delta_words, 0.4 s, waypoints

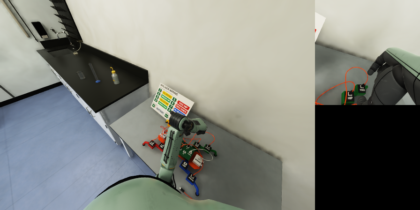R 240 602 373, 15 99 6, 93 -16 33, 40, tips 21 18 139, 19 102 149, 8 53 89, -14 48 80. Base. Head -24 44. Camera 869, 0 69 72, 100 0 0

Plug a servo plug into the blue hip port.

R right 78 up 2 near 85 tipaway 9 cw 23 tipright 2 close 19t502513489i503484482m500500500r500500500
